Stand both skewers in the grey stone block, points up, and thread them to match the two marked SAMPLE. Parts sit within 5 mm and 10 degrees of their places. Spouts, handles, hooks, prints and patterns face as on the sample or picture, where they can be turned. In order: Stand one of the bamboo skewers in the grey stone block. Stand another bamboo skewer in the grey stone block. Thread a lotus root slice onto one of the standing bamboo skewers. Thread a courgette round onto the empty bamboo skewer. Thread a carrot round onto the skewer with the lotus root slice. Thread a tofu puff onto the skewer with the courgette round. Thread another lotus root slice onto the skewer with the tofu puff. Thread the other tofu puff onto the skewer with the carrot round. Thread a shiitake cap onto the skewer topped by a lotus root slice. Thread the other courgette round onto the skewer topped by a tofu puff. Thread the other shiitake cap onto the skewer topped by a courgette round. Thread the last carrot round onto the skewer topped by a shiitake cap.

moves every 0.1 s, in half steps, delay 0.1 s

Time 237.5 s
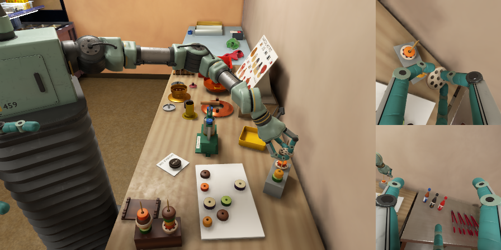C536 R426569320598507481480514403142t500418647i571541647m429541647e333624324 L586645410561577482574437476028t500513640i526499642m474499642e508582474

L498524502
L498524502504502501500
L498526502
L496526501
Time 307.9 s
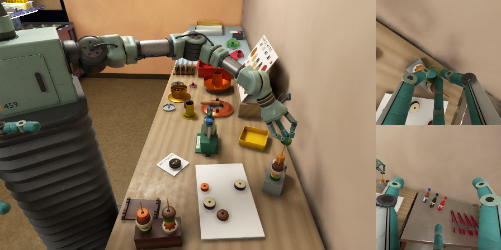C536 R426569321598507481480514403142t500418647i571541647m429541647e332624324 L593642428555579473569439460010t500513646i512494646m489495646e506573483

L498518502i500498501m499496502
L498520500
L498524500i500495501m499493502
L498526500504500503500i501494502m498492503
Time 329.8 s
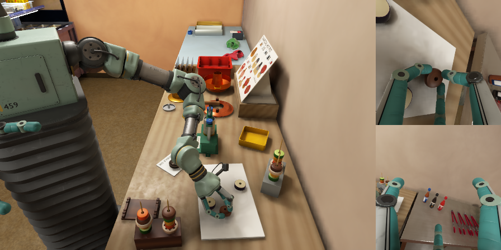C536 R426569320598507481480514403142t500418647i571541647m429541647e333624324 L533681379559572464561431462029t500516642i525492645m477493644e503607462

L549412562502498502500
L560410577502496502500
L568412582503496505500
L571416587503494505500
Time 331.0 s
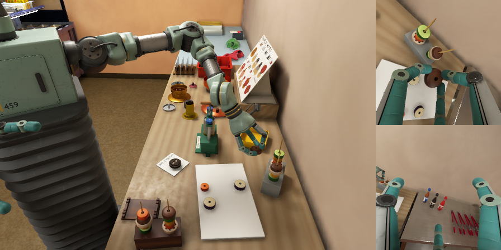C536 R426569321598507481480514403142t500418647i571541647m429541647e333624324 L564644417556578471569437463029t500516642i525492645m477493644e503566489

L572440571502496502500
L565466551502496502500
L557490531
L538502515
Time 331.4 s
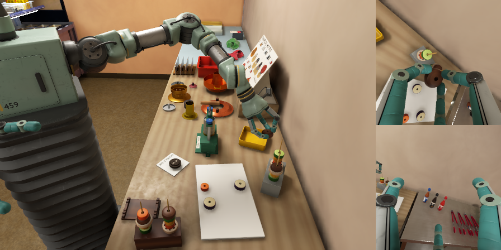C536 R426569321598507481480514403142t500418647i571541647m429541647e332624324 L576635428555579472571439465029t500516642i525492645m477493644e501559493

hold
hold
hold
L496496501
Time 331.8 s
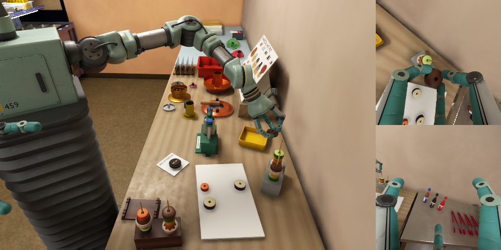C536 R426569320598507481480514403142t500418647i571541647m429541647e332624324 L580636429555579473571439465029t500516642i525492645m477493644e502561491

hold
hold
hold
hold
hold
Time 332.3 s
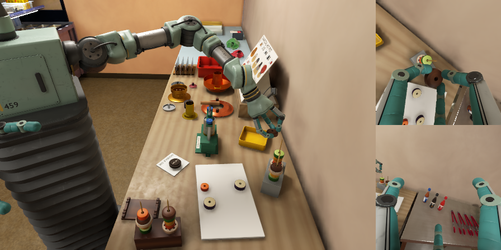C536 R426569321598507481480514403142t500418647i571541647m429541647e332624324 L580636429555579473571439465029t500516642i525492645m477493644e502561491

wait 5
L513496498
L527496497
L542498496
L544502496
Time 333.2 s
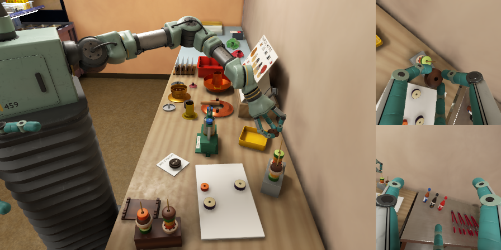C536 R426569321598507481480514403142t500418647i571541647m429541647e332624324 L581636428555579473571439465029t500516642i525492645m477493644e502563491

L541508498500500500500
L531514498
L518518499
L508518500
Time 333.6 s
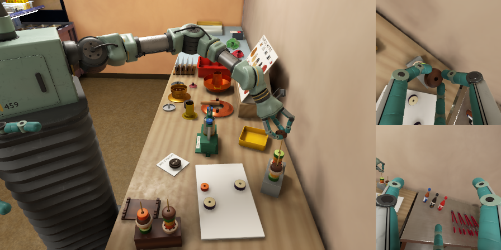C536 R426569320598507481480514403142t500418647i571541647m429541647e332624324 L588638428554579473571439465029t500516642i525492645m477493644e504568487

L502518500
L500516502
L498516502
L496516501
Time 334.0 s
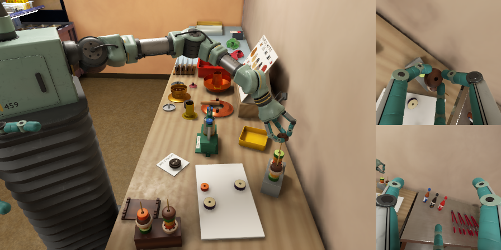C536 R426569321598507481480514403142t500418647i571541647m429541647e332624324 L590641428555579473571439465029t500516642i525492645m477493644e505571485

L496516501
L496516499i484502495
L496512499
hold
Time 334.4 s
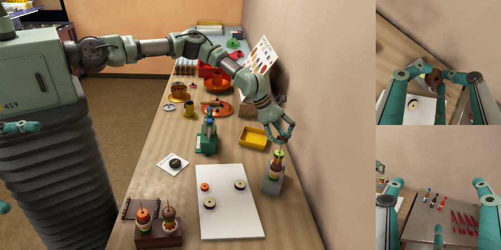C536 R426569321598507481480514403142t500418647i571541647m429541647e332624324 L590644428555579473571439465028t500516642i525493644m477494644e505572485

hold
hold
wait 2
L498496502
L498498502
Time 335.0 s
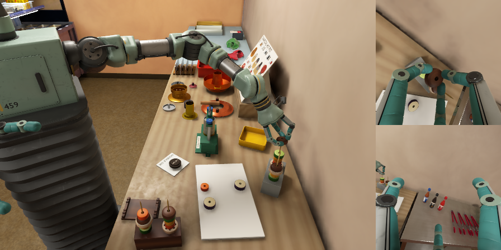C536 R426569321598507481480514403142t500418647i571541647m429541647e332624324 L590645428555579473571439465028t500516642i525493644m477494644e505573484

L498508502
L500520502
L500538502
L500548502
L498556500
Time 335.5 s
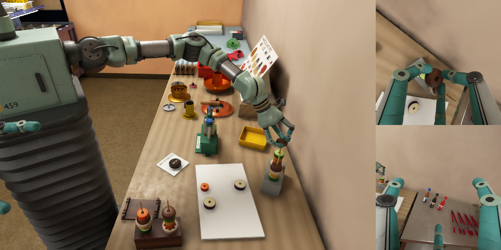C536 R426569321598507481480514403142t500418647i571541647m429541647e332624324 L590648428555579473571439465028t500516642i525493644m477494644e505574484

L498554500
L496546499
L496538501500500498500
L496528501
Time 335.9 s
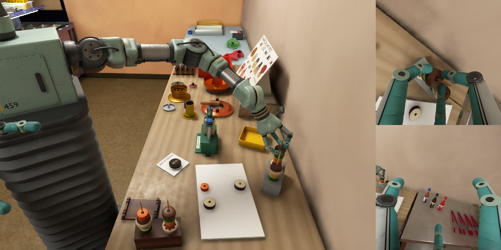C536 R426569320598507481480514403142t500418647i571541647m429541647e333624324 L590656428555579473571439465028t500516642i525493644m477495644e506579481

L496522501
hold
L498508502
hold
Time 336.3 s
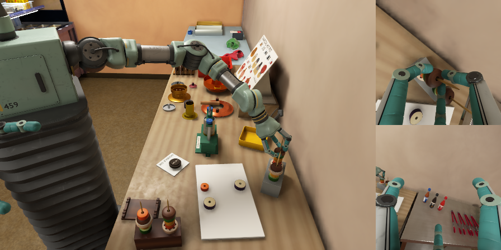C536 R426569321598507481480514403142t500418647i571541647m429541647e333624324 L590659428555579473570438465028t500516642i525495644m477495644e506581481

hold
L496504499
hold
hold
L496502499i485501495m514502495
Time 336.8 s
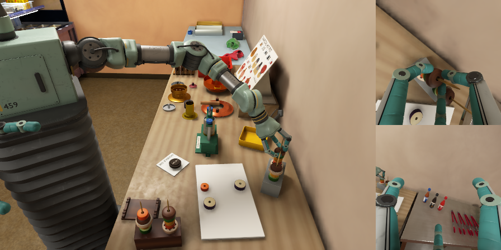C536 R426569321598507481480514403142t500418647i571541647m429541647e333624324 L590659428556579473570438465028t500516642i525495644m477496644e506581480

L500496500t500503501i488500497m512500497
L502490498t500512503i497495500m502494500
L504486499t500521505i507489503m492488503
L505484497t500521504i510487503m488486503
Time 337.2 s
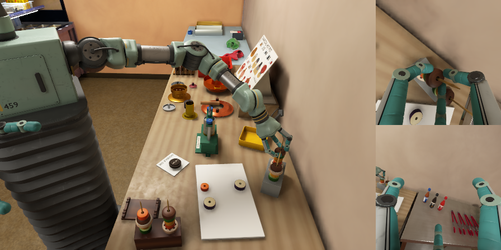C536 R426569321598507481480514403142t500418647i571541647m429541647e333624324 L591659428555579473570439465034t500522644i526494644m475494644e506581480

L504484499i511486502m488486502
L505484497i506491501m493491501
L502486500i502496500m498496500
L498486500m501500500
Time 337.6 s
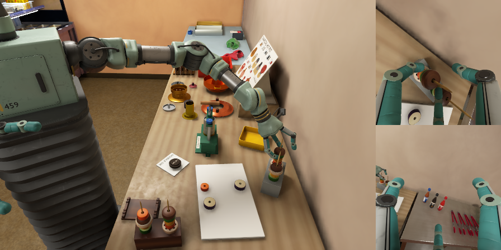C536 R426569321598507481480514403142t500418647i571541647m429541647e332624324 L592657427555579473570439465065t500540647i535479647m464479647e506581480

L496470501i499501500
L496446501t500496500i496502500m503502500
L498420502t500495500i496503500m504503500
L494404501t500495500i496503500m504503500
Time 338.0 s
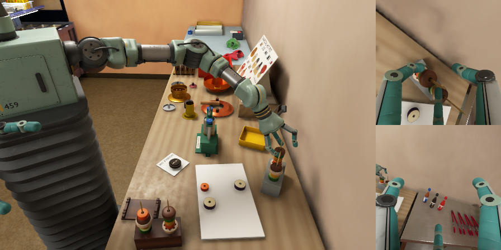C536 R426569321598507481480514403142t500418647i571541647m429541647e332624324 L592653427555579473570438465062t500538647i534480647m466480647e506579481

L486398499502498498500t500495500i496503500m504503500
L472402497t500499500i498501500m502501500
L440424486508498500500t500495499i494503499m506503499
L407452474514498501500t500499500i498501500m503501500
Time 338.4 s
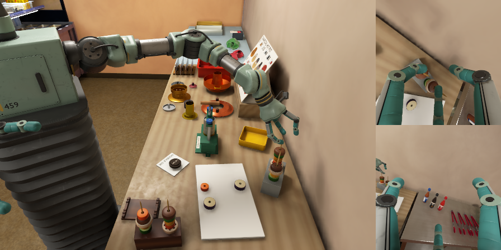C536 R426569321598507481480514403142t500418647i571541647m429541647e332624324 L590638427556579474570438465052t500533647i530483647m470483647e505572485

L382492459518498501500t500495498i494503498m506503498
L373524451518496501500t500501500i500500501m500500501
L373550449516496499500t500501500m499500500
L375564449513496498500t500502501i502499501m498499501
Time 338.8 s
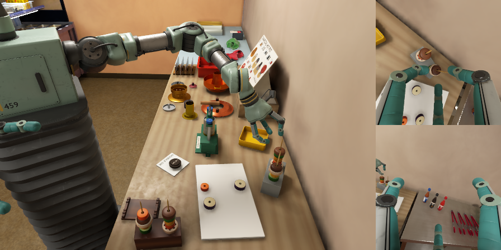C536 R426569321598507481480514403142t500418647i571541647m429541647e332624324 L573637421556581482571442460045t500531646i526485646m474485646e504566488

L379572452509496498500
L378576458505496497500
L377576464501496496500
L375576470497496495500
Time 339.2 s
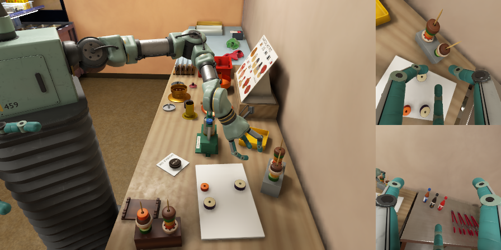C536 R426569320598507481480514403142t500418647i571541647m429541647e333624324 L554648413557581488571443459048t500532646i527484647m473484647e505572485

L374576480491496494500e505554474
L372574489487496493500
L368572499483498493500
L368572507481498492500
